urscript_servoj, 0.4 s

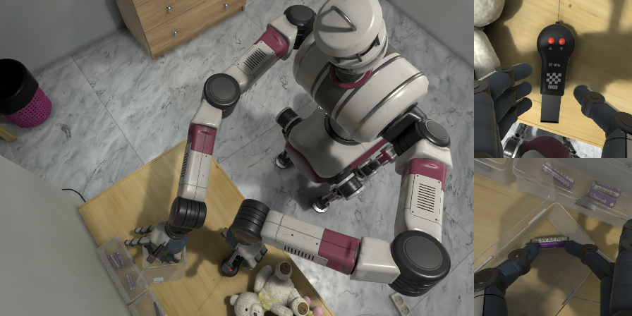R joints 129 -7 77 40 74 63 -61, 909 27 37, 57 -4 -82, 34 -90 27, 29, tips 0 -26 145, 23 84 143, 0 21 147, -23 84 143. L joints 147 33 70 95 97 79 -13, 715 165 73, 16 6 -98, 29 -96 -1, 48, tips 0 33 145, 23 -32 147, 0 -32 147, -23 -32 147. Torso joints 23. Camera 781 244 973, -23 -31 -92, -81 59 0
servoj([2.2586, -0.1212, 1.3355, 0.6988, 1.2885, 1.0979, -1.0561]) # right
rq_move(196) # right
set_thumb([0.000, -0.026, 0.145]) # right
set_index([0.023, 0.084, 0.143]) # right
set_middle([0.000, 0.021, 0.147]) # right
set_ring([-0.023, 0.084, 0.143]) # right
servoj([2.5663, 0.5688, 1.2304, 1.6594, 1.6963, 1.3848, -0.2328]) # left
rq_move(158) # left
set_thumb([0.000, 0.033, 0.145]) # left
set_index([0.023, -0.032, 0.147]) # left
set_middle([0.000, -0.032, 0.147]) # left
set_ring([-0.023, -0.032, 0.147]) # left
set_torso([0.023])

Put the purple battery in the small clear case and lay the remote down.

servoj([2.2620, -0.1194, 1.3357, 0.7032, 1.2881, 1.0997, -1.0541]) # right
rq_move(192) # right
set_thumb([0.000, -0.027, 0.145]) # right
set_index([0.023, 0.099, 0.133]) # right
set_middle([0.000, 0.025, 0.147]) # right
set_ring([-0.023, 0.099, 0.133]) # right
servoj([2.6326, 0.6065, 1.2660, 1.7115, 1.7121, 1.4182, -0.2191]) # left
set_thumb([0.000, 0.034, 0.145]) # left
set_middle([0.000, -0.033, 0.147]) # left
set_ring([-0.023, -0.033, 0.147]) # left
